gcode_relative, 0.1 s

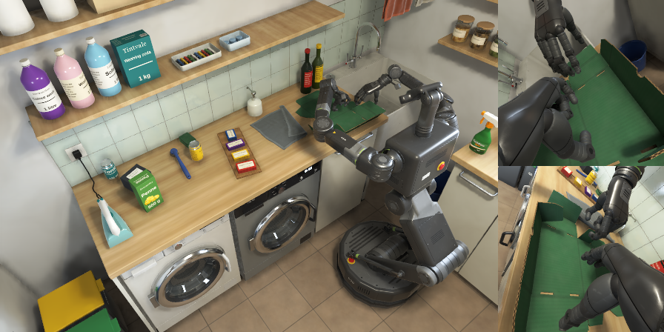R 499 -227 109, 10 12 -99, 41 90 15, 96, tips 15 -12 123, 21 106 124, 4 106 126, -13 107 122, -28 104 102. L 548 -70 111, 1 1 -100, 2 100 1, 31, tips 16 -15 107, 16 -78 107, 6 -44 74, -10 -40 66, -21 -39 59. Base. Camera -590 1220 1401, 61 -35 -72, -56 -82 -8

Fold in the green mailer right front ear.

T1 G91 G1 X-7.0 Y-2.9 Z-1.0 A1.3 B-0.8 C-3.7 S96.0
